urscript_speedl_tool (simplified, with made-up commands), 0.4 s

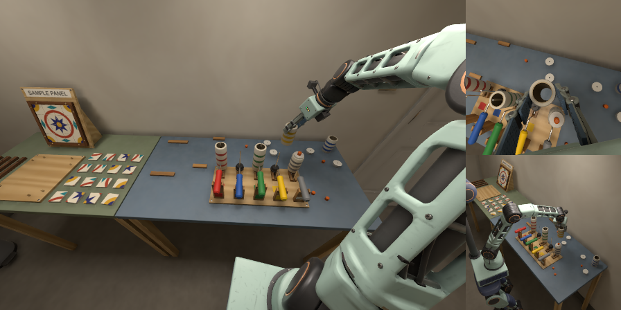R 265 406 569, -22 89 40, 87 -1 49, 52. Base. Camera 675, 0 72 70, 100 0 0

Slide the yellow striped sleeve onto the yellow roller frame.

speedl(in_tool([-0.047, -0.125, -0.027, 0.24, -0.01, -0.48]), a=5)
rq_move(165)
set_base([0.000, 0.000, 0.000])
